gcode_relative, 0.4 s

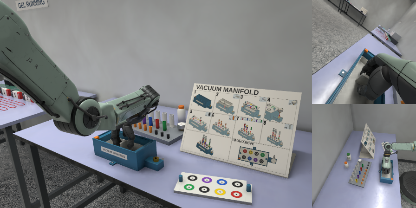R 652 -55 45, -2 3 -100, 41 91 2, 32, tips 19 31 148, 30 82 149, 7 82 149, -13 49 74. Base. Camera -288 -430 545, 93 22 -31, 21 -97 -6

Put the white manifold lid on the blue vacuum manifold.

G91 G1 X-19.4 Y-12.8 Z54.0 A0.2 B-0.1 C-6.1 S62.7
M100 (thumb) 0.0 -11.5 0.1
M100 (index) 0.0 14.4 0.0
M100 (middle) 0.3 12.9 0.0
M100 (ring) 0.1 0.8 3.7
